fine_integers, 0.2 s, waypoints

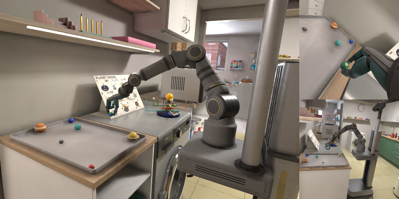R 581 85 95, -1 18 -98, 100 8 1, 10, tips 13 23 104, 13 53 105, 6 38 53. Base. Camera -19 796 348, 46 -87 -18, -88 -48 5
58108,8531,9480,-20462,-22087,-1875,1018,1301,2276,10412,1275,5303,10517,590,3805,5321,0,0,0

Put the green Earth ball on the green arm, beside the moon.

56992,-351,10752,-22273,-20350,-1916,0,1386,3162,10209,1407,4439,10325,589,3813,5319,-1,-19,0
